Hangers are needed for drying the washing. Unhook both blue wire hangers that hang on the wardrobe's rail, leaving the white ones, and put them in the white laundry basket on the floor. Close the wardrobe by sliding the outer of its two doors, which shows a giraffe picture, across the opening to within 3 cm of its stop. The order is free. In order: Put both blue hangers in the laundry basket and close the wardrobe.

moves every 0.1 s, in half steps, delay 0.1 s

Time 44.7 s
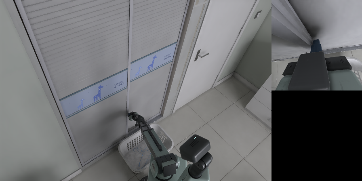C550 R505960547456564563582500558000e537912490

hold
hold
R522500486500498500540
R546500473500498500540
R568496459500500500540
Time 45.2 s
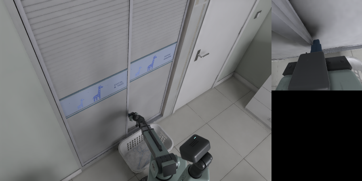C550 R511960544455564562581500558000e541912487

R573492452500500500540
R569490453500500500540
R552492464500500500540
R529496480500500498538
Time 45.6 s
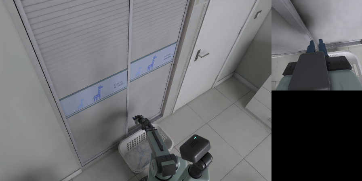C550 R523958535455564562581500558032e552910478

R509498494
R502500500
hold
hold
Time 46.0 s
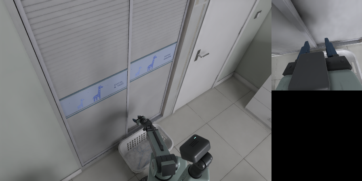C550 R524958535455564562581500559056e553909477

hold
hold
hold
hold
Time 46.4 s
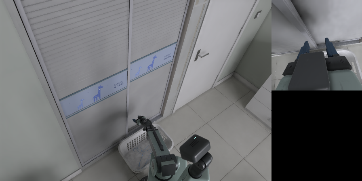C550 R524958535455565562581500558056e553909477

hold
hold
hold
hold
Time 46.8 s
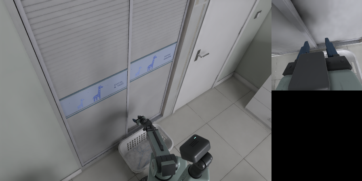C550 R524958535455565562581500558056e553909477

done
